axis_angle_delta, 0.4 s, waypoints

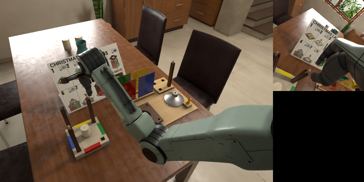R 309 599 266, 3 2 -100, 66 75 3, 16, tips 20 31 148, 21 81 151, 8 52 86, -13 50 75. Base. Camera -152 191 809, 68 26 -69, 37 -93 1

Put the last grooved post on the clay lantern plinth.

position: 8.1 -5.6 2.3; rotation: -0.01 0.03 -1.00 16.1; gripper: 1.6; thumb: 0.0 0.0 0.0; index: 0.0 0.0 0.0; middle: -0.1 0.0 0.3; ring: 0.0 -0.1 0.3
base: 0.0 0.0 0.0
